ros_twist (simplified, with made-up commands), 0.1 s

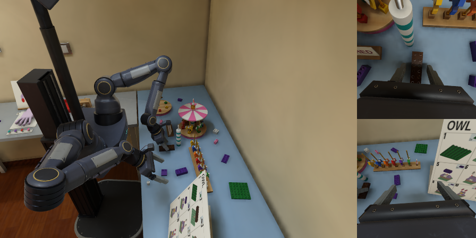R 414 -215 198, 68 18 -71, 25 -97 0, 110. L 390 113 37, 40 7 -91, 17 -99 0, 56. Base. Camera 525 -858 987, -5 79 -61, 100 5 -1

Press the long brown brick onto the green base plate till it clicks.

right_twist: {linear: {x: 0.000, y: 0.000, z: 0.000}, angular: {x: 0.00, y: 0.00, z: 0.00}}
right_gripper: {position: 0.110}
left_twist: {linear: {x: -0.001, y: -0.003, z: -0.039}, angular: {x: 0.00, y: 0.00, z: 0.00}}
left_gripper: {position: 0.056}
cmd_vel: {linear: {x: 0.000, y: 0.000}, angular: {z: 0.00}}
